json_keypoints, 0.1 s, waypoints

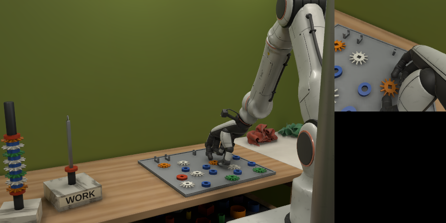R 646 -103 11, 1 26 -97, 100 -6 0, 31, tips 22 30 158, 23 103 159, 9 62 105, -14 57 94, -30 55 84. Base. Camera -384 588 448, 89 -42 -19, -43 -90 -1
{"arm": {"points": [644.6, -133.8, 127.4, 620.8, -101.5, 11.6, 671.3, -104.5, 11.4], "thumb": [22.3, 30.5, 157.6], "index": [22.7, 103.0, 159.1], "middle": [9.2, 61.8, 105.0], "ring": [-13.6, 57.3, 94.0], "little": [-29.9, 55.2, 84.3]}, "base": [0.0, 0.0, 0.000]}

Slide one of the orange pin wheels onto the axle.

{"arm": {"points": [644.7, -133.9, 127.5, 620.6, -101.5, 11.6, 671.6, -104.5, 11.4], "thumb": [22.3, 29.7, 157.7], "index": [22.2, 102.3, 159.5], "middle": [9.2, 61.9, 103.8], "ring": [-13.7, 57.6, 93.2], "little": [-30.5, 56.9, 82.5]}, "base": [0.2, -0.2, 0.000]}
